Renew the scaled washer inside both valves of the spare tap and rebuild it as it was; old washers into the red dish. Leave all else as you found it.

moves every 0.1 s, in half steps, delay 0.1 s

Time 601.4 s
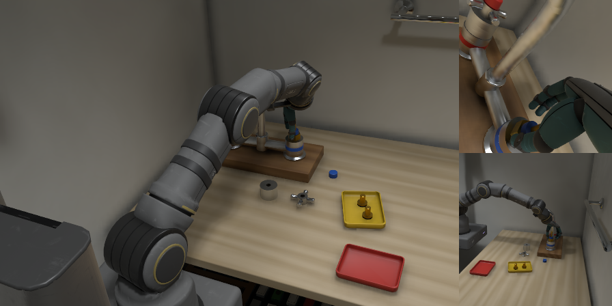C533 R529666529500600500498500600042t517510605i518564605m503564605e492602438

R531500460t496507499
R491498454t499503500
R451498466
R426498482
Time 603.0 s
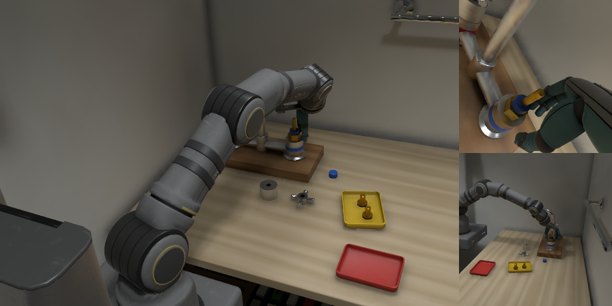C533 R533666524500600500502500600035t512516604i518563605m503563605e494601435

R419500508t501499500
R427500525i501492500
R465500539i500494500
R508500543i500498500m501494499
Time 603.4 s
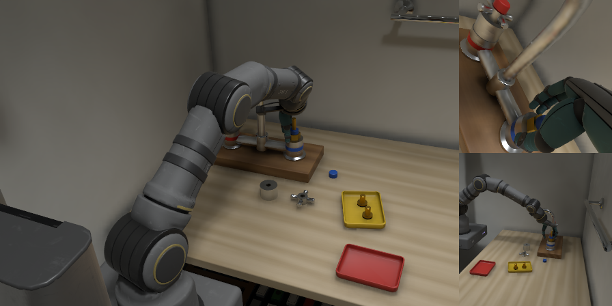C533 R522666524500600500502500600037t513515604i518564605m503566606e489594433

R550500532i500501500m500498500
R575500516i500501500m500499500
R578500489m500501500
R570498470t496503500
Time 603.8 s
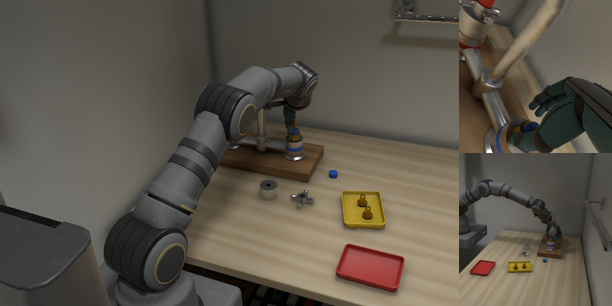C533 R528666529499600499502501600040t518510605i518564605m503563605e490601438

R535500459t494507500
R492498457t497503500
R450498468t499501500
R426498482
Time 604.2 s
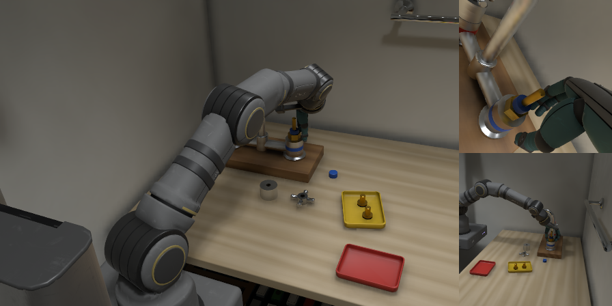C533 R533666524500600500502500600035t512516605i518564605m503564605e494601435

R419500508t501499500
R427500525i501492500
R464500536i501494500m501493499
R508500543i500498500m501494499
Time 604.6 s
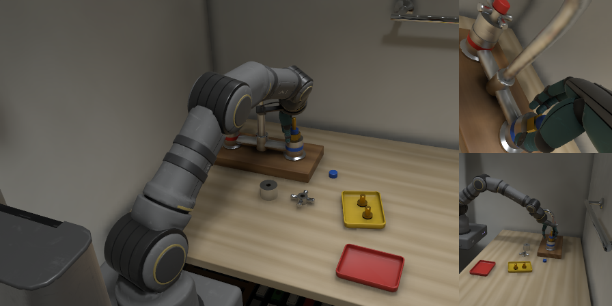C533 R522666525500600500502500600037t513515605i517564605m503566605e489594433

R550500532i500501500m500499500
R575500516i500501500
R577500491
R573500473t496503500
